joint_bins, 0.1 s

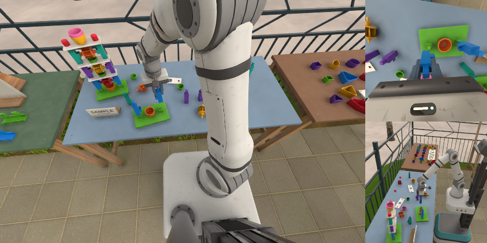R joints -30 20 114 -1 46 17, 462 230 171, 0 -1 -100, -24 97 -1, 23. Torso joints 410. Base. Camera -11 145 704, 49 -4 -87, -8 -100 0

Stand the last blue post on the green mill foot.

127 129 129 128 126 129 33 128 128 128 128
